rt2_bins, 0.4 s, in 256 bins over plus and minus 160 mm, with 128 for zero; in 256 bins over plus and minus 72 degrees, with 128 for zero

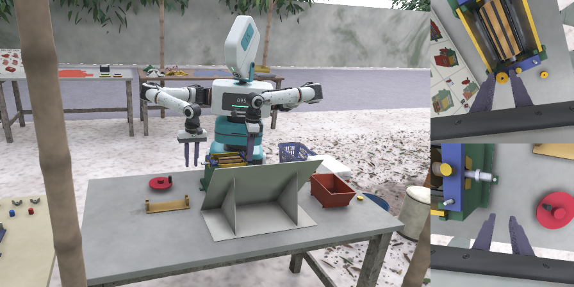R 440 -219 99, 0 0 -100, 36 -93 0, 30. L 464 47 173, 0 0 -100, -100 -8 0, 32. Base. Camera 1764 -42 748, -93 -5 -37, -7 100 5

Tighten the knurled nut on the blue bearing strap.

0 128 128 128 128 128 128 194 128 128 128 128 128 127 255 128 128 128
